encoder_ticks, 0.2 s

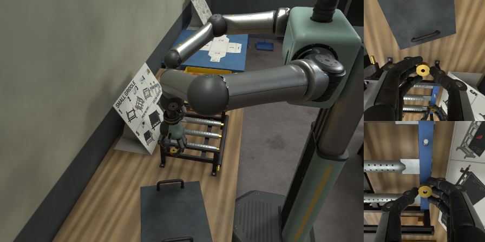R joints 83 10 -104 72 -74 -1 147, 567 -45 109, -1 -1 -100, 100 9 -1, 25, tips 0 -20 145, 23 14 145, 0 22 147, -23 13 145. L joints 100 41 -117 106 -69 2 -27, 505 230 172, 0 0 -100, 100 0 0, 24, tips 0 19 145, 23 -12 145, 0 -23 148, -23 -10 145. Torso joints 815. Base. Camera 286 985 933, 18 -76 -62, -97 -23 -1
2996,2165,867,2862,1204,2032,3716,25,0,-20,145,23,14,145,0,22,147,-23,13,145,3189,2519,719,3249,1267,2071,1737,24,0,19,145,23,-12,145,0,-23,148,-23,-10,145,815,0,0,2048

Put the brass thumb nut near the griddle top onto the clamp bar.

2996,2164,866,2860,1205,2032,3714,27,0,-21,145,23,16,145,0,23,147,-23,15,145,3189,2519,719,3249,1267,2072,1737,10,0,15,144,23,-14,145,0,-12,145,-23,-11,145,815,0,0,2048
